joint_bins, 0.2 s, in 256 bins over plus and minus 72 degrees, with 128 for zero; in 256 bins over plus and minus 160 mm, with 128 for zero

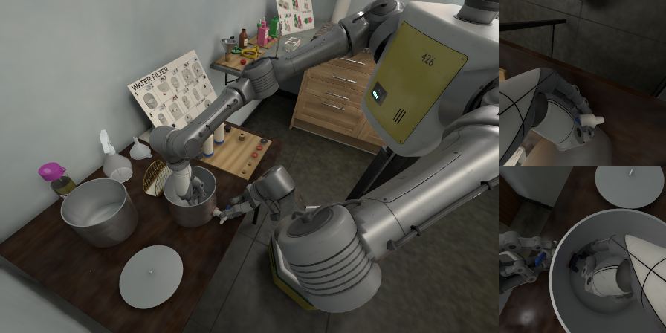R joints 65 9 -65 51 82 -83 1, 614 18 73, -61 -31 -73, 37 70 -61, 0, tips 27 86 101, 31 122 130, 5 43 70, -11 40 63. L joints 69 37 -120 112 7 -57 -18, 555 91 43, 88 14 -45, 32 52 79, 14, tips 16 -36 134, 26 -67 135, 7 -64 135, -11 -47 60. Torso joints 784. Base. Camera 572 485 710, -13 -67 -73, -99 10 9

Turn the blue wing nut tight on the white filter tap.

128 128 128 126 128 128 127 0 128 128 128 128 126 129 128 128 128 128 128 128 129 122 125 127 131 115 126 1 128 128 128 128 128 128 128 128 128 128 128 128 128 128 128 128
